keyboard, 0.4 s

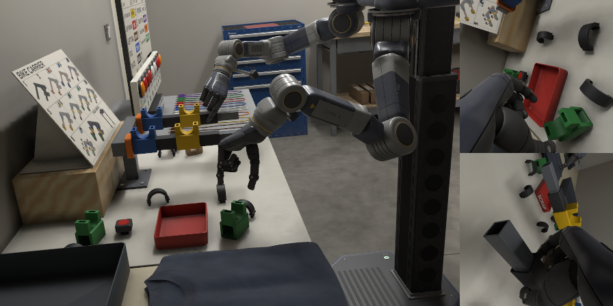R -99 405 1492, -50 87 -2, 5 1 -100, 30, tips 15 16 124, 15 77 125, 7 44 66, -10 41 58, -22 41 52. L -22 437 1017, -17 93 -31, 87 0 -49, 43, tips 15 -7 124, 15 -86 126, 6 -44 74, -10 -40 66, -22 -39 60. Base. Camera 560, -3 34 94, 100 8 0

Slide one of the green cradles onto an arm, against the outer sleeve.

R> d6 r11 w1 z3 middle -1 -1 4 ring 0 0 1 little 0 1 3 L> d1 f13 w1 x1
